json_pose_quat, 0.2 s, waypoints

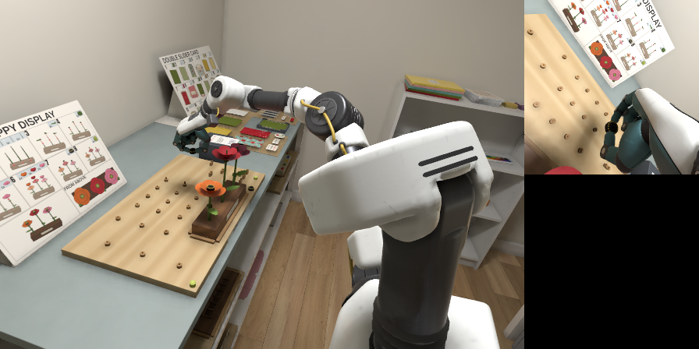R 645 -473 186, 1 -21 -98, 94 34 -6, 7, tips 17 31 106, 18 62 108, 6 44 66, -10 42 59, -22 41 54. Base. Camera 149 252 618, 31 -82 -49, -91 -41 11
{"arm": {"position": [0.645, -0.473, 0.186], "rotation": [0.066, 0.568, 0.816, -0.083], "gripper": 0.007, "thumb": [0.017, 0.031, 0.106], "index": [0.018, 0.062, 0.108], "middle": [0.006, 0.044, 0.066], "ring": [-0.010, 0.042, 0.059], "little": [-0.022, 0.041, 0.054]}, "base": [0.000, 0.000, 0.000]}

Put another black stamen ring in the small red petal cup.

{"arm": {"position": [0.611, -0.473, 0.235], "rotation": [0.058, 0.585, 0.807, -0.057], "gripper": 0.004, "thumb": [0.017, 0.032, 0.105], "index": [0.018, 0.058, 0.106], "middle": [0.006, 0.044, 0.067], "ring": [-0.011, 0.042, 0.059], "little": [-0.021, 0.040, 0.054]}}
